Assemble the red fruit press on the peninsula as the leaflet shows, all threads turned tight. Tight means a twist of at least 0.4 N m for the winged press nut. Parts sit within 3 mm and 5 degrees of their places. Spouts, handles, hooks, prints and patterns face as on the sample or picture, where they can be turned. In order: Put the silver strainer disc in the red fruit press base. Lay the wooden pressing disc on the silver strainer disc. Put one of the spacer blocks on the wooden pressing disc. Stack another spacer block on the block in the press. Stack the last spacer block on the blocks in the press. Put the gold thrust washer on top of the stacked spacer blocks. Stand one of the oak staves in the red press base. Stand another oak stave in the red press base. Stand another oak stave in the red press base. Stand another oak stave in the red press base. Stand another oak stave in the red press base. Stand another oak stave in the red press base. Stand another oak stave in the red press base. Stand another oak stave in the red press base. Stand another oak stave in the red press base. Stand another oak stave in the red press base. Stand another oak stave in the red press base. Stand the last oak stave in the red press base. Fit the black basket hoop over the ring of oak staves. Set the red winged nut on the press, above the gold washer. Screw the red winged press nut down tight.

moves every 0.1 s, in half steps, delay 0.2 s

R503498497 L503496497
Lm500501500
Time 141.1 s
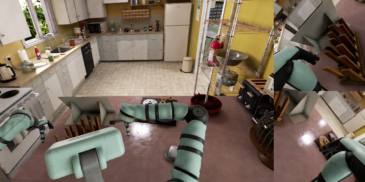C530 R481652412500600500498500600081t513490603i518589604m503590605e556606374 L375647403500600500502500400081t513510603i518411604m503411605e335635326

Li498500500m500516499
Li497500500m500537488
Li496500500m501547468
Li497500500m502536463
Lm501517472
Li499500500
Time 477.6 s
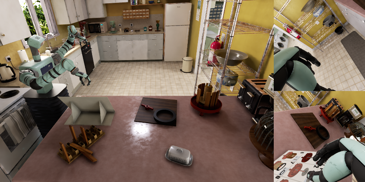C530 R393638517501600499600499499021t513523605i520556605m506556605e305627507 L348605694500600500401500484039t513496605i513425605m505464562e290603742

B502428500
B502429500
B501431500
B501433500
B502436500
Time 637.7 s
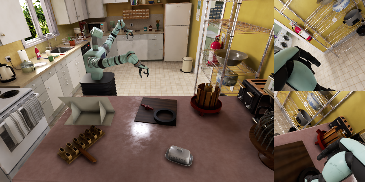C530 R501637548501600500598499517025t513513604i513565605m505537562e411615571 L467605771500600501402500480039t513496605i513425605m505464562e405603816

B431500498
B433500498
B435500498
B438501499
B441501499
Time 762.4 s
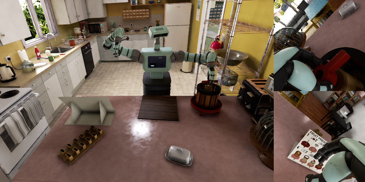C530 R454605589500600500462500407034t513516604i520562605m505563605e421599661 L640651536500600500497500600029t514481604i521440605m506439605e673636619

Lt500494499i499503499m500503499
Lt500501500i500499500m500499500
Lt500501500i500499500m500499500
L500504503t500501500i500498500m500498500
Lt500502500i500498500m500498500
Lt500506500i500495500m500495500
Lt499506500i500496500m500496500
Lt499503500i500498500m500498500
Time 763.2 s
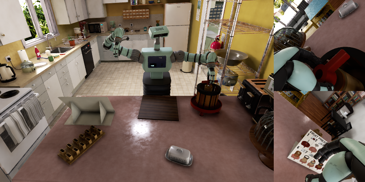C530 R454605589500600500462500407034t513516604i520562605m505563605e421599661 L640652536500600500497500600037t514485605i520436605m506436605e674636619

Lt499500500
L501500501499500499500t499501500i500498500m500499500
L506498503492502500500
L508496503483502500500t500502500i500497500m500498500
L513494505477500499500t500503500i499496500m500497500
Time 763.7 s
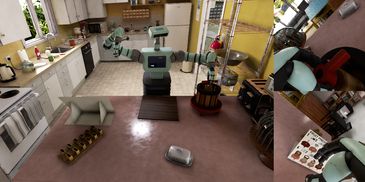C530 R454605589500600500462500407034t513516604i520562605m505563605e421599661 L640651536500600497498503600044t513489605i521433605m506433605e674636620

L513492505473500501500t500502500i499498500
L513492505473500501500t500504500i500496500m500495500
L514492503475500499500t500502500i500498500m500497500
L513494502476500498500t500505500i500495500m500495500
L510496502480500500500
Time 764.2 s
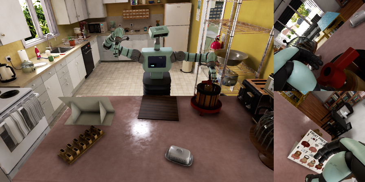C530 R454605589500600500462500407034t513516604i520562605m505563605e421599661 L644649535501597474498526597052t513493605i520428605m506428605e678638630

L506498503487500501500
hold
hold
hold
L513502476t500502500i500499500m500499500
L525500451t500503500i500497500m500497500
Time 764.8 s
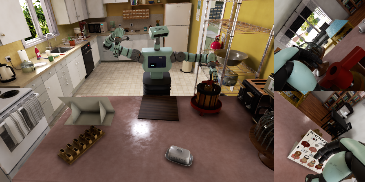C530 R454605589500600500462500407034t513516604i520562605m505563605e421599660 L645648535501593464498536593059t513496605i520425605m506425605e679641634

L511500439
L489502436t500501500i500497500m500497500
L462502445
L441502465t500499500i500498500m500498500
L434500494t501499500
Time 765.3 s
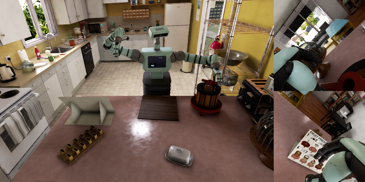C530 R454605589500600500462500407034t513516604i520562605m505563605e421599660 L646648521500594465498535594068t512502604i520422605m506422605e673645619

L434500521t502501500i500498500m500498500e486506480
L447500545
L469502563t503503500i500498500m500498500
L498502571t503504500i500498500m500498500
L527502569t503505500
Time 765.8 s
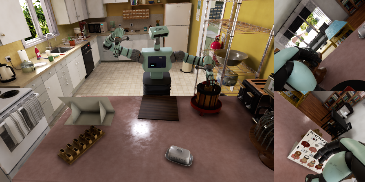C530 R454605589500600500462500407034t513516604i520562605m505563605e421599661 L631648524501593464498536593069t512501604i520419605m506419605e672645617

L553502549t502506500i500498500m500498500
L569502526t500506499i500498500m499498500e521482554
L574502493t498505499i500498500m499497500e509498527
L569502465t497504498i500498500m500497500e497508494
L548504440t496503499e485516461
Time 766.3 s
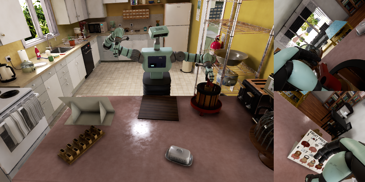C530 R454605590500600500462500407034t513516604i520562605m505563605e421599661 L642648536500593464498536593079t516507604i520416605m505417605e679641633

L524502424t496501499i500498500m500497500e470522431
L489502422t498499500m500498500e461520421
L456502431t498499500i500498500m500498500
L432500457499498499500
L418498487t500497501m500499500
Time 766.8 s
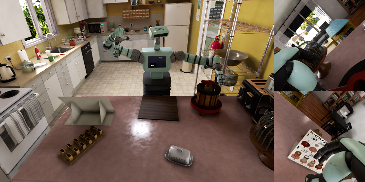C530 R455605589500600500462500407034t513516604i520562605m505563605e421599661 L648648518500594465498535594081t512513602i520413605m505413605e671646616

L419498522t502497501
L432500554t503497501
L461502575
L494504586t503499500
L529504580t503500499
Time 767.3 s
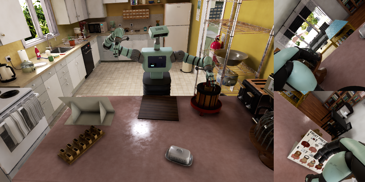C530 R454605589500600500462501407034t513516604i520562605m505563605e421599661 L629648521501593464498536593081t511508603i520413605m505412605e670646614

L558504564e542474582
L577504534e528484564
L582502502t499500500
L573502466t498498500
L558502439
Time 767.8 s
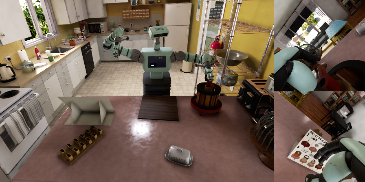C530 R454605590501600500462500407034t513516604i520562605m505563605e421599660 L641649536501593464497536593081t516507603i520413605m505412605e679642633

L527504424t497497501
L493504421
L459502431t497498501
L432500452t499498500
L417500485
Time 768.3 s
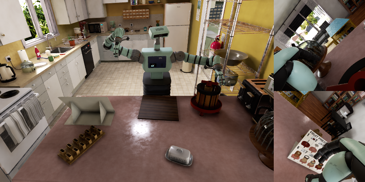C530 R455605589500600500462500407034t513516604i520562605m505563605e421599660 L650649518500594466497534594081t513507603i520413605m505412605e672647617

L415500518
L431500549t502500500
L453502572t503500500
L488504583e533488549
L522504584t503501500e541482569
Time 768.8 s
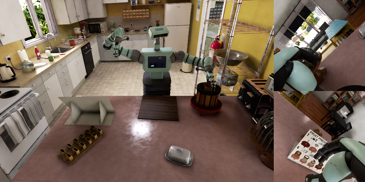C530 R454605589500600500462501407034t513516604i520562605m505563605e421599660 L630649520501593464497536593079t511504603i520413605m505412605e670647614

L552504566
L574504543
L583502506
L580502474
L559504443
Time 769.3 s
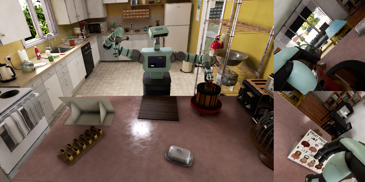C530 R454605590500600500462500407034t513516604i520562605m505563605e421599661 L640650536501593464497536593079t516504603i520413605m505412605e679643633

L533504424t497500500
L498502419e462524423
L466502427t497499500
L436502448
L417500477
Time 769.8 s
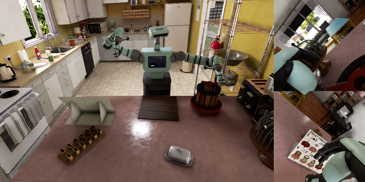C530 R455605589500600500462500407034t513516604i520562605m505563605e421599660 L650650519500594465497535594081t513506603i520413605m505412605e672648617

L416500514
L424500542t502500500
L451502553
L476502548t503501500
L489502529t503501500
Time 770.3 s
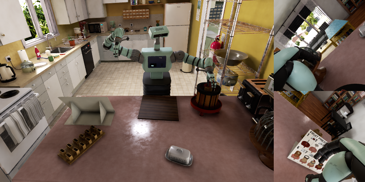C530 R454605589500600500462500407034t513516604i520562605m505563605e421599661 L630650518501594465498535593079t511504603i520413605m505412605e668649612

hold
hold
Lt502502500
hold
hold
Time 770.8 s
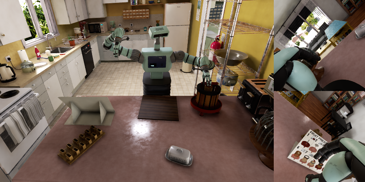C530 R454605589500600500462501407034t513516604i520562605m505563605e421599661 L628650523501594465497535594079t514504603i520413605m505412605e669648614

hold
hold
hold
hold
Lt499501500
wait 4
Lt499500500
Lt499503500
Lt499505500
hold
Lt499504499
L500498503t499503499
L501490501t499503499
